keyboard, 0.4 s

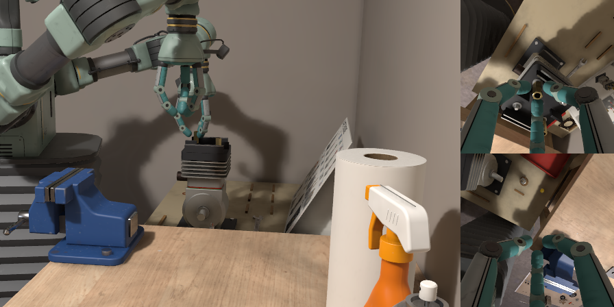R -95 145 1118, 0 100 0, -10 0 -100, 16, tips 0 -16 147, 14 9 147, -14 8 146. L -80 239 1403, 1 100 0, 46 0 89, 21, tips 0 18 146, 16 -9 147, -16 -9 146. Base. Camera 494, 1 21 98, 100 -3 0

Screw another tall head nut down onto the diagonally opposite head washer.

R> x1 L> q28
